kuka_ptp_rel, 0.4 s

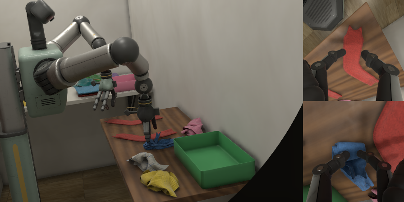R joints 116 44 -126 123 -65 7 98, 437 -226 40, -1 0 -100, 39 92 0, 13, tips 0 -16 145, 23 102 130, 0 14 146, -23 100 132. L joints 123 44 -120 140 -69 10 46, 362 194 92, 0 -1 -100, 72 70 -1, 30, tips 0 25 145, 23 -103 129, 0 -23 147, -23 -100 131. Torso joints 650. Base. Camera -3 -1859 686, 27 92 -27, 95 -30 -9

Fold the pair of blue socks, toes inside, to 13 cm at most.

R: PTP_REL {A1 -1.96, A2 -0.40, A3 0.79, A4 -7.29, A5 -0.61, A6 1.45, A7 -9.36}
R: GRIP(12.7)
R: SET_index({index_x 0.0, index_y -1.3, index_z 0.3})
L: PTP_REL {A1 0.19, A2 0.02, A3 0.12, A4 0.02, A5 -0.08, A6 0.28, A7 0.03}
L: GRIP(30.1)
SET_torso({t1 -1.4})
